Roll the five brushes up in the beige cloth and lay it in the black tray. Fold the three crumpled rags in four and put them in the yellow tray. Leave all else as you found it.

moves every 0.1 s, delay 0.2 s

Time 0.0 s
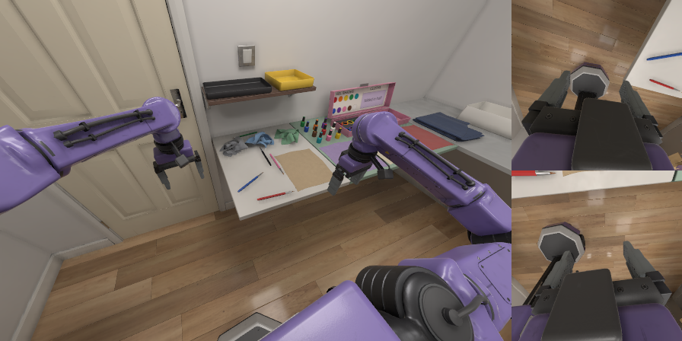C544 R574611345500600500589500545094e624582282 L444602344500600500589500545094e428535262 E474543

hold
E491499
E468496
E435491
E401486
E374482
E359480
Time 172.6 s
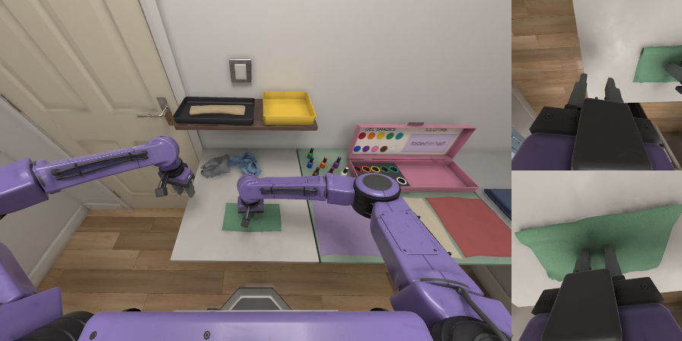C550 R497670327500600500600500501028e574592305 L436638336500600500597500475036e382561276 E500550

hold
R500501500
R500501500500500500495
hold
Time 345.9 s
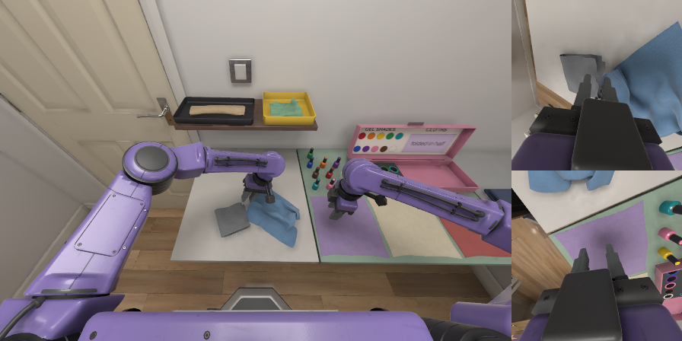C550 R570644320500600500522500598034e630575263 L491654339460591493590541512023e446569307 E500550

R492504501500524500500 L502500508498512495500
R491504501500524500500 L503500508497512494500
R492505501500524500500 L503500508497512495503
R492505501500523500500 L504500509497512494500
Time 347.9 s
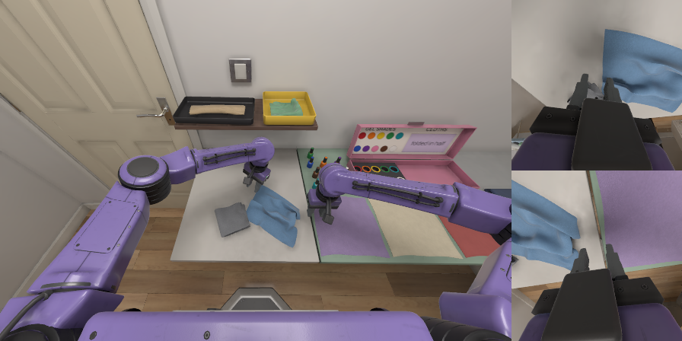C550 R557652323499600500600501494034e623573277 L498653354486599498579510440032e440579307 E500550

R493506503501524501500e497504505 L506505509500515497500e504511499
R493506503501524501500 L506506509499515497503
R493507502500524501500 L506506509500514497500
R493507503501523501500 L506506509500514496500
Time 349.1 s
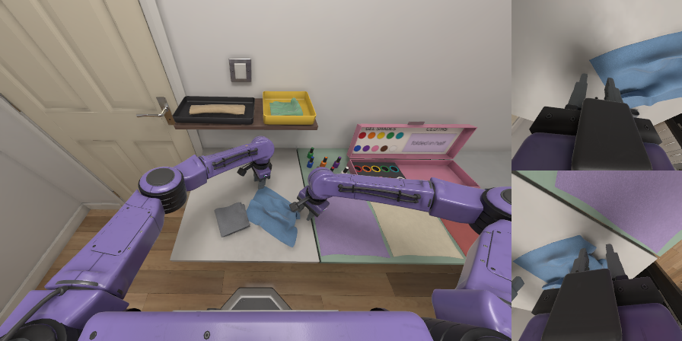C550 R550659325498600503561504421034e618574283 L505660363497600500539501408035e447587306 E500550

R498503501500509500500
R499501501 L501502501
hold
hold
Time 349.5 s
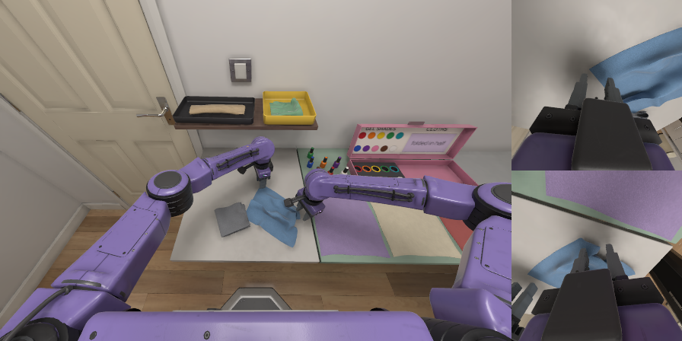C550 R548661326498600504543504410034e616573285 L507662365500600500527500404035e450589305 E500550

hold
R500505500 L500504502
R500510499501500500500 L501508504499500500500
R500517499 L502514505
R501519499 L503517505498501500500
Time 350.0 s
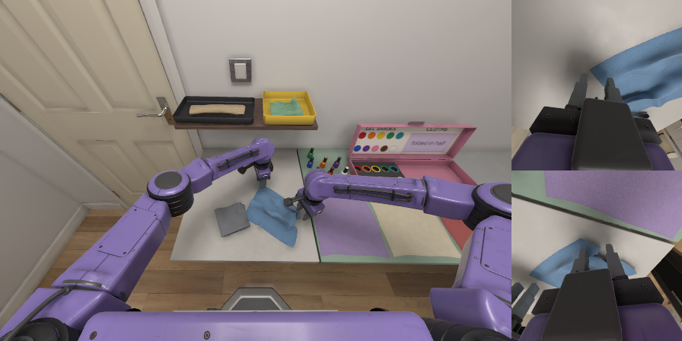C550 R548661326498600504543504410034e616574285 L507662365500600500527500404035e451590305 E500550

R501518500e499512501 L502516503e518507493
R500515500 L501513502e515508492
R500511499 L500509501
R499507500 L500506500
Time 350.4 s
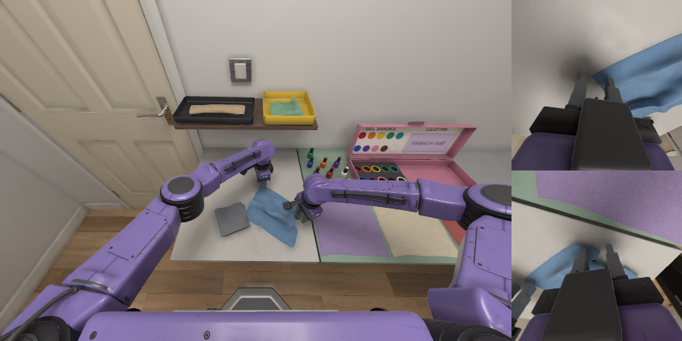C550 R548667326498600505543505410034e615576286 L508667366500600498526498404035e458592303 E500550

hold
hold
R500502500500500500500
hold
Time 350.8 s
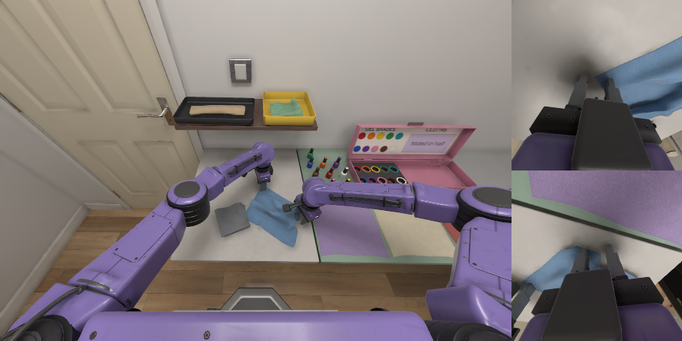C550 R548670327498600505543505410034e615578287 L508670367500600498526498403035e461595302 E500550

hold
R500497500
R500492500500499500497
R500488500500495500500
R500487500500490500500
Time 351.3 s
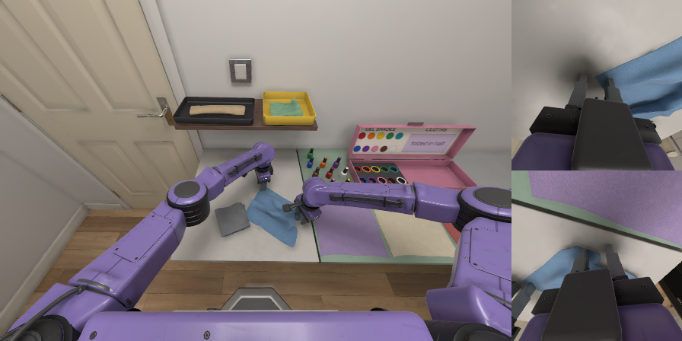C550 R548670326498600505543506410034e615578287 L508670367500600498526498404035e461595302 E500550

R500490500500484500500e505499495
R500493501500480500500
R500496501500479500500
R499497501500478501500
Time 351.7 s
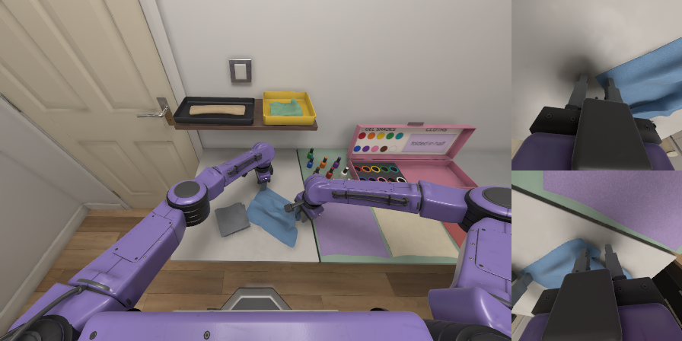C550 R548666326497600505554506416031e616577286 L508670367500600498526498404035e460595302 E500550

R499498501500478501500
R499498502500478501500
R500498502500478500500
R500498503501478500500e502502498
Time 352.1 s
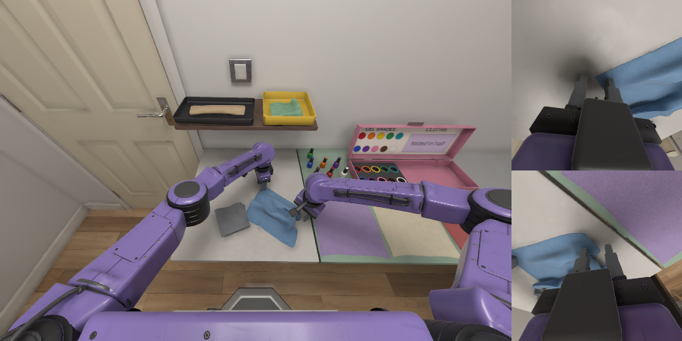C550 R548665327495600504574507433031e617577285 L508670367500600498526498404035e460595302 E500550

R500499503501478500500
R500499503500478500500
R500499503500478501500
R500499504500477501500
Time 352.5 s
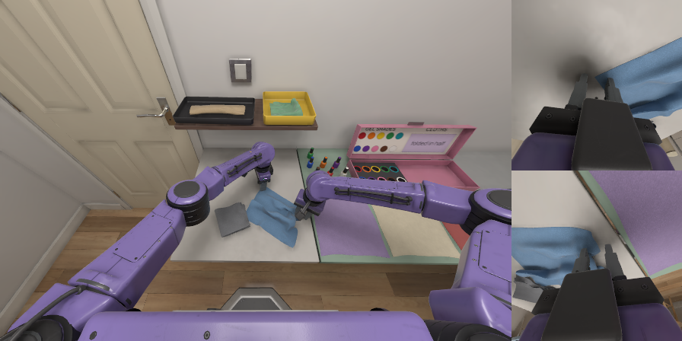C550 R548664327493600504589507455031e617577284 L508670367500600498526498404035e460594302 E500550

R500500504500478501500e500503500
R500500504500478500500e500504500
R500500503500482500500e500504500
R500500503500486500500
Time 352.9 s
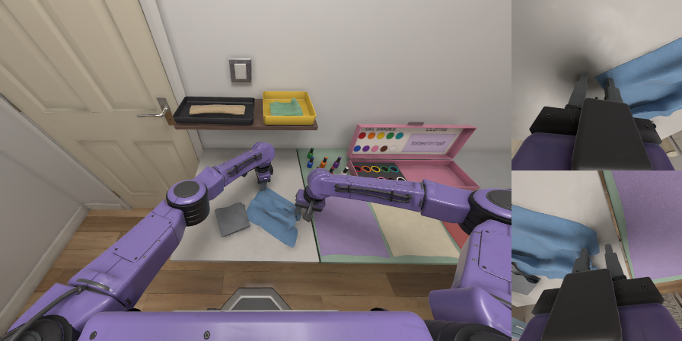C550 R548664329492600502598508481031e617577285 L508670367500600498526498404035e460594302 E500550

R500500501500492500500
hold
hold
hold
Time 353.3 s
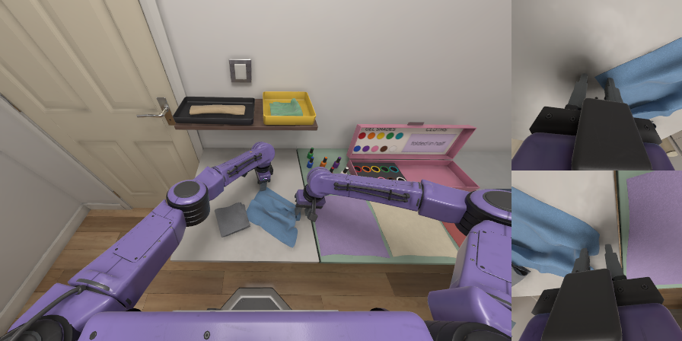C550 R548664329492600500600508497031e616578285 L508670367500600498526498404035e460594302 E500550

R500507500
R501513500500500501500
R501516500
R501513501
R501511500
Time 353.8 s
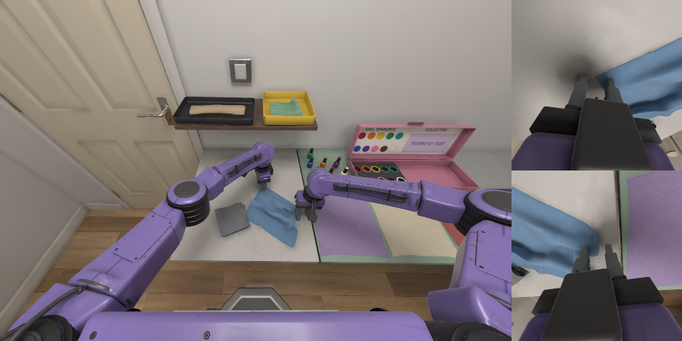C550 R548666329492600500600508497031e616579285 L508670367500600498526498404035e460594302 E500550

R500509500
hold
hold
hold
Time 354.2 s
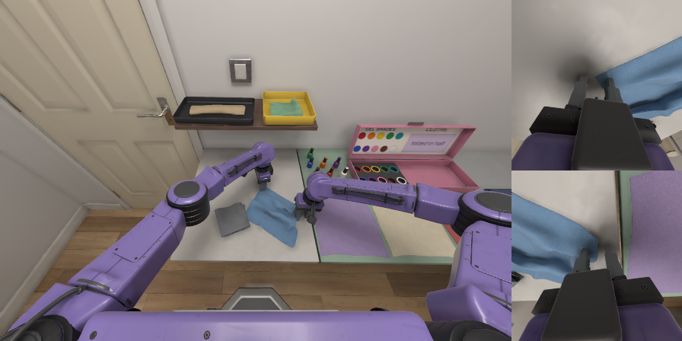C550 R548670329491600500600509497031e616581285 L508670367500600498526498404035e460594302 E500550

hold
R500501500500500500495 L500501500500500500496
R499501500
R499501500500500501496 L500501500500500500496
R498501501500500502500 L500501499
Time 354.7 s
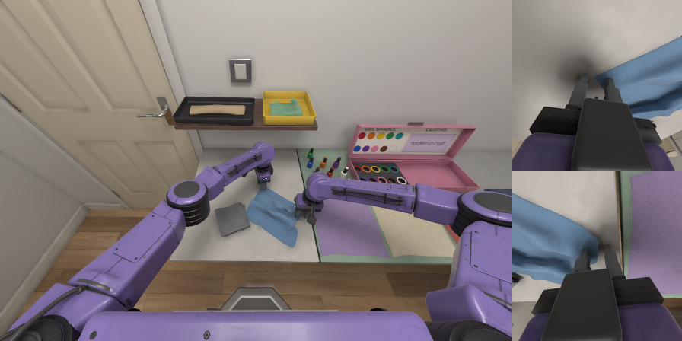C550 R548670329491600500600509497026e616581285 L508670367500600498526498404031e460594302 E500550

R498501501500500502496 L500501499500500500495
R498501501500500502500 L500501499
R498501500500500501497 L500502499499500500495
R498501500 L500501499
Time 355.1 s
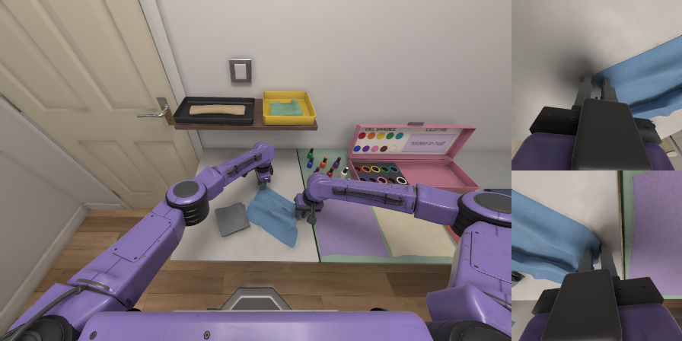C550 R547670330489599500599511497018e616581285 L508670366501600498526498404022e460594302 E500550

R498501500500500500496 L500501499499500500496
R497501500 L500501498499500500500
R498502500500500500497 L500501498499500499496
R498502500
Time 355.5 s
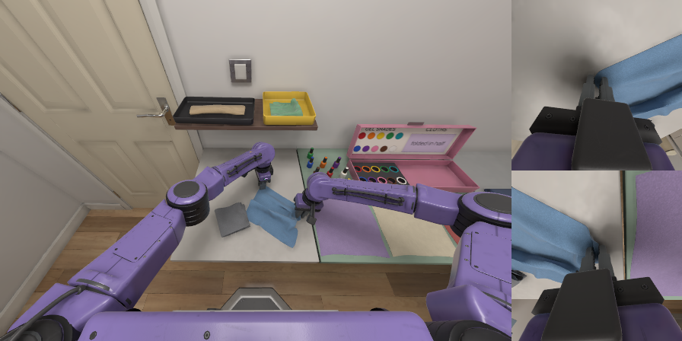C550 R547670330488599501599512497012e616581285 L508670366501600497526497404013e460595302 E500550

R498502500500500500497 L500501499498500499497
L500501499
R498502500500500500503 L500501499499500500506
R498502500
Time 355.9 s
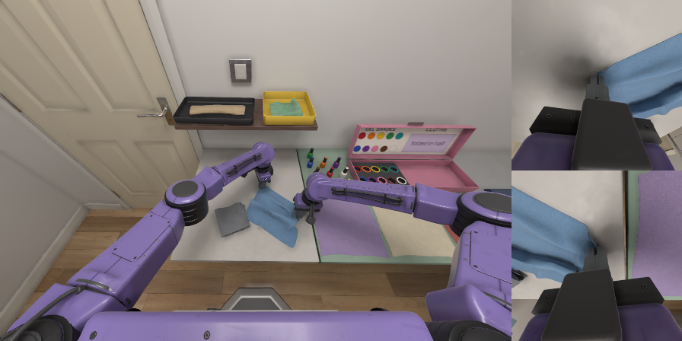C550 R546670330488599501599512497003e616581286 L508670365502600495526495404001e460595302 E500550

L500501499
hold
R500502500500500500497 L500501500500500500497
hold
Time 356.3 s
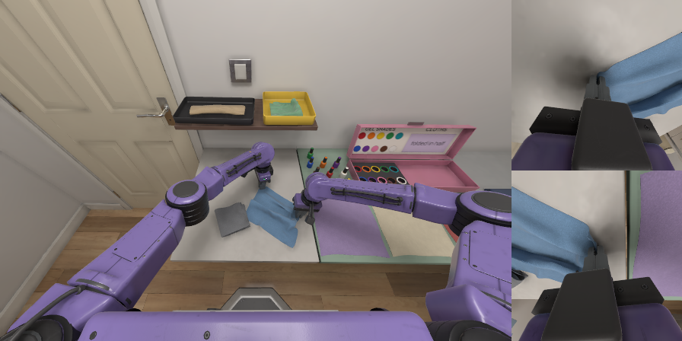C550 R546670330488599501599512497004e615581286 L508670365502600495526495404004e460595302 E500550

R500502500
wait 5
R500499500500499496500e496500504 L500498500
R500496501500498493500e492499508 L500496500500500500510
R500492504500496490500 L499494501
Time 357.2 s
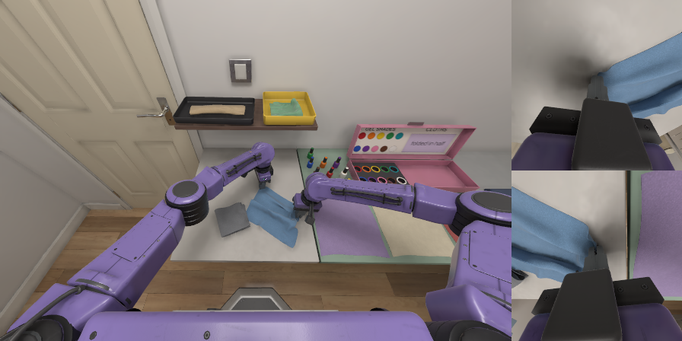C550 R546670330488599501599512497003e615581286 L508670365502600495526495404000e459595302 E500550

R499489506500494490500 L499493501501500501518
R497488509500492493500 L499493503
R495490510500492496500 L499495504502500501508
R496493510500493499500 L499498504502500500500
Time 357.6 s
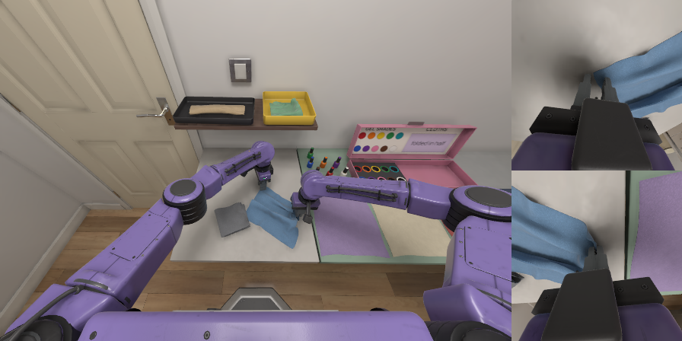C550 R545668330497600501600503501003e612580289 L508668365501600495526495404028e458594302 E500550

R496496509500495500500 L499499504502500500500
R498498506500497500500
hold
L500500500
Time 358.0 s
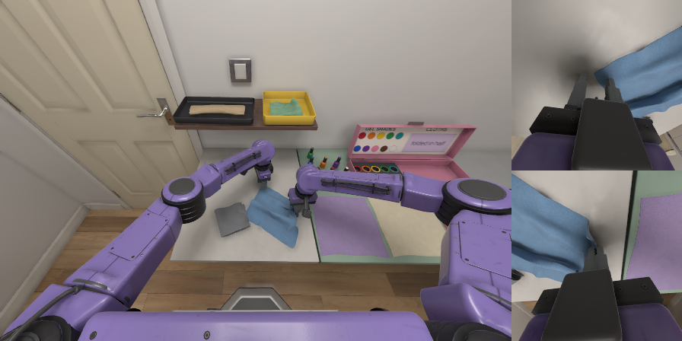C550 R544665334500600500600500510003e609578291 L508667366501600498527498404036e458593303 E500550

hold
hold
L505503500499502500500
L508506499498503500500
L508509499498503500500
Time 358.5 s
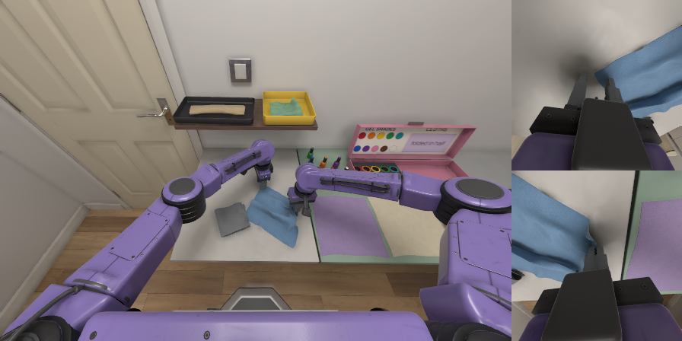C550 R544665334500600500599500511003e609578292 L508667367501600498526498404036e458593303 E500550

L504509499
L501507500
hold
hold
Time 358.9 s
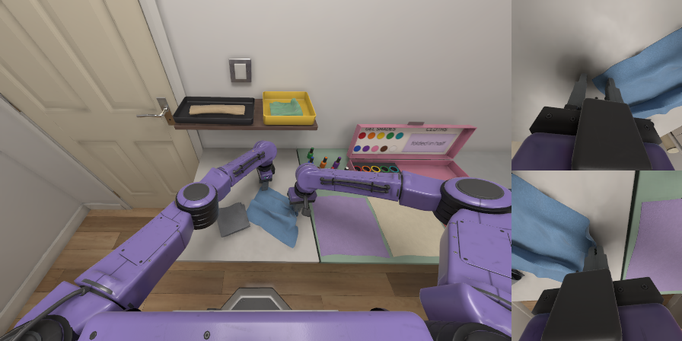C550 R544665334500600500599500511003e609578292 L510670367501600496523496403036e467594299 E500550

L499502500500500500500
hold
hold
hold
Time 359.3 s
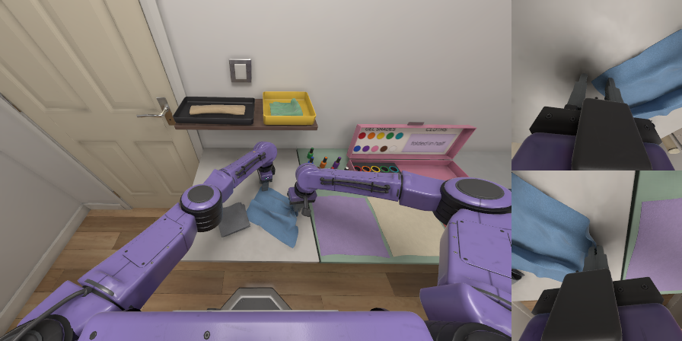C550 R544665335500600501599500511003e609578292 L510670367501600496523496403036e469594299 E500550

hold
L499502500500500500496
hold
L499502500499500500494e509499495
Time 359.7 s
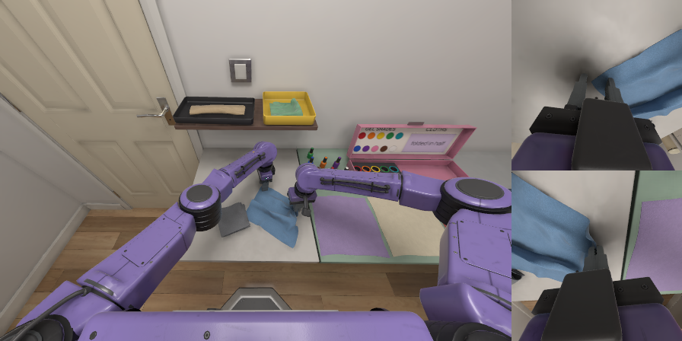C550 R544665335500600500599500511003e609578292 L510670367501600496523496403036e468594299 E500550

L499501500e512499493
R500500500 L500501500499500500494e511499494
L501499500e506499496
L500500500500500500496e505500498
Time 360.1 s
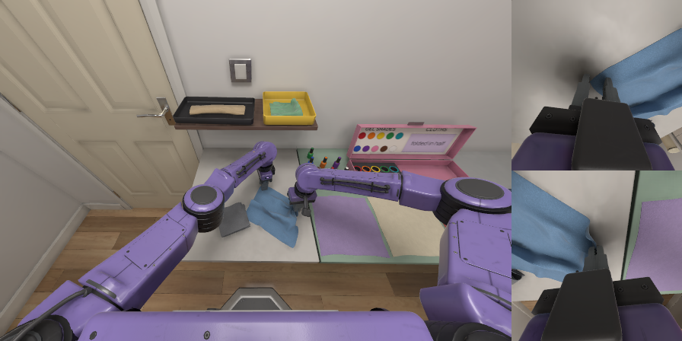C550 R544665335500600500599500511003e609578292 L510670367501600495523495403022e470594298 E500550

L498501500499500500500e504498498
L498501499499500500496e502499499
Le501499500
L499501499500500500496
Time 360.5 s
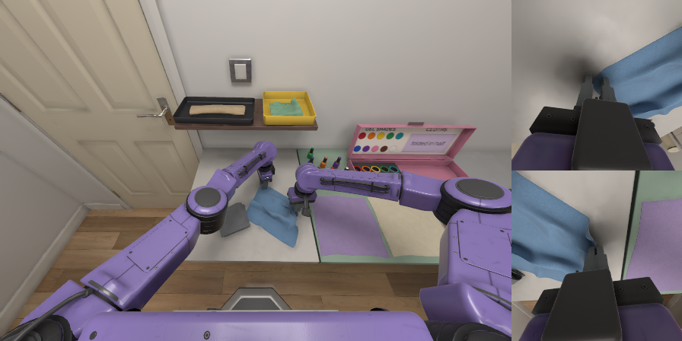C550 R544665334500600500599500511003e609578292 L510670366501600495523495403014e472594297 E500550

L499501500500500500500
L499501500500500500497
hold
hold
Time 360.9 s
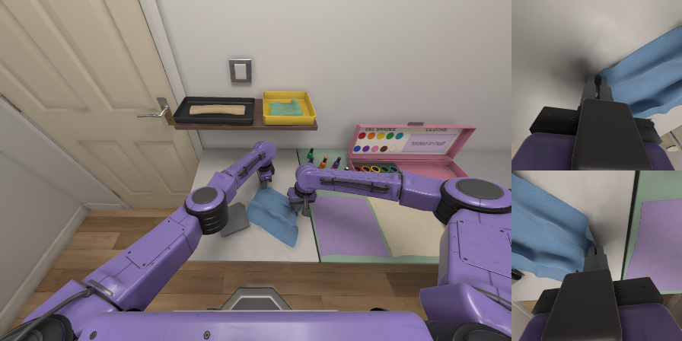C550 R544665334500600500599500511003e609578292 L510670366502600494523494403005e473594297 E500550

hold
R500497501500497500500 L500499500500500500497e484502507
R501493502500494500500 L499496499
R501487504500489500500 L497490497
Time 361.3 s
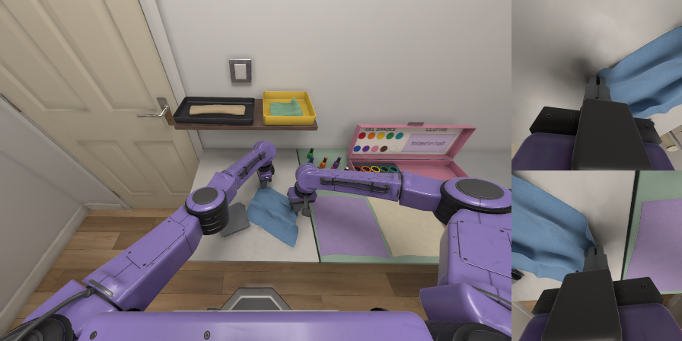C550 R544665334500600500599500511003e609578292 L510670366502600494523494403002e473594297 E500550

R501483504500486500500 L495485495
R501480504500483500500 L495481492501501500500
R502479504500481499500 L495479490501502500500
R503479505500479499500e503496498 L493476489501503501500
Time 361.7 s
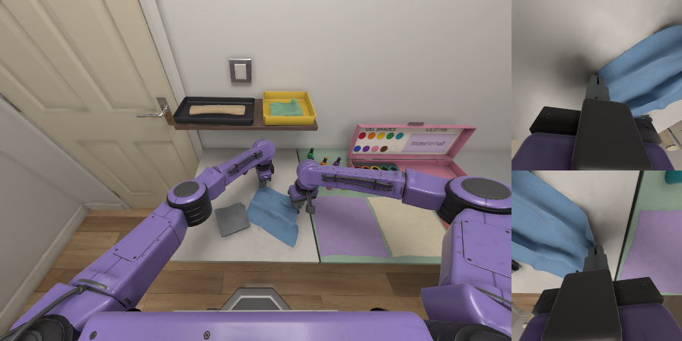C550 R544661335499600501597500524003e610577291 L509667365501600494523494403002e461594301 E500550

R503478506500478499500 L492474488501503501500
R503477506499477500500 L491472485502504501500
R502477505500477500500 L490472484502504500500e465489505
R502476504500477500500 L490471482502504500500e466489503
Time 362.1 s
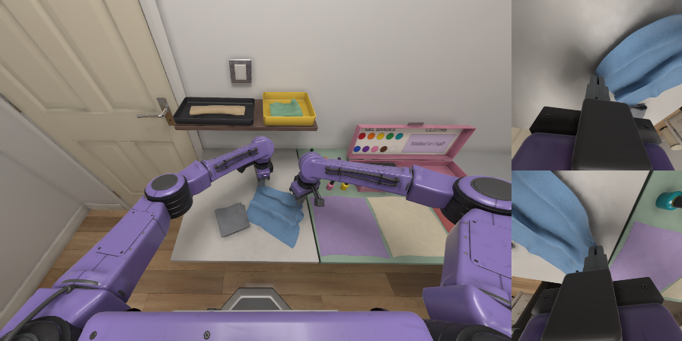C550 R545654337500600501588500547003e610575290 L506659361500600497520497402002e448592305 E500550

R502477503500478500500 L490471482501504500500e471488502
R502476503500478500500 L491471482501504501500e476487501
R503477502500478500500 L491472483501504501500
R502477501500477499500 L492473483501504501500
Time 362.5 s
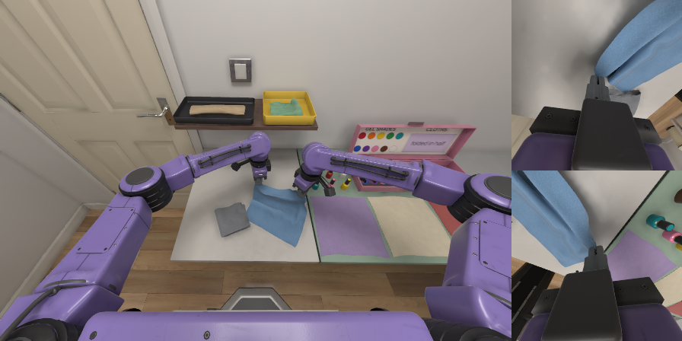C550 R546645339500600501572500569003e612572290 L503648355500600500515500401002e436587306 E500550

R502478500500477499500 L493473483500504500500
R501478500500477499500 L493474483499504500500
R501478500499478500500 L494475484499504500500
R501477500499478500500e502496498 L494476483499505500500e487488499
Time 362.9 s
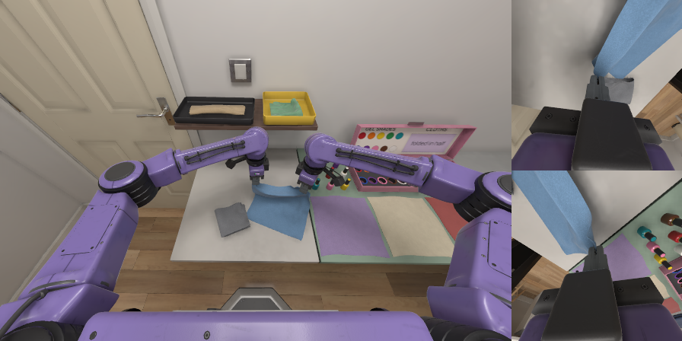C550 R547637339500600501551499586003e612570289 L500639349500600502511502401002e429582306 E500550

R502477500500478500500e502497498 L495476483499505500500e487489499
R502478500500477500500e503497497 L494476482500505500500e488490499
R501479499500478500500e501495498 L495476483500504501500
R501481500500481500500e500495499 L495481485500503501500
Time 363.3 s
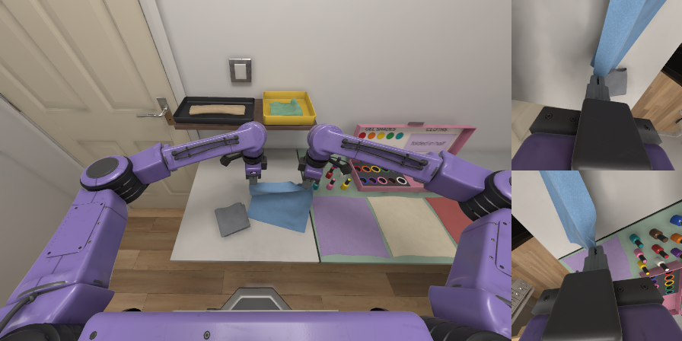C550 R547629339500600500526500597003e613568288 L498631343500600501505501400002e424577305 E500550

R500485500500486499500e500498500 L497485489499503501500
R500491500500491499500e500499500 L498491493499502500500
R500497500
hold
